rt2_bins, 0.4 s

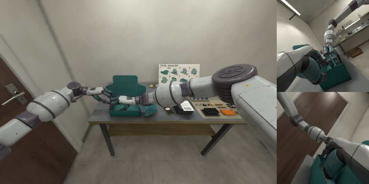R 741 173 65, 4 71 -71, 1 71 71, 50, tips 22 23 153, 29 92 155, 5 95 155. L 798 229 96, 7 -60 -80, -8 80 -60, 24, tips 21 -36 153, 30 -81 154, 5 -81 154. Base. Head 0 34. Camera 234 -1 560, 83 0 -56, 0 -100 0

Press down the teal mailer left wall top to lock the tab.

0 128 128 128 128 128 128 180 128 128 128 128 128 128 128 128 128 127 130 128 113 126 128 203 128 128 128 128 128 128 128 128 128 128 128 128 128 128
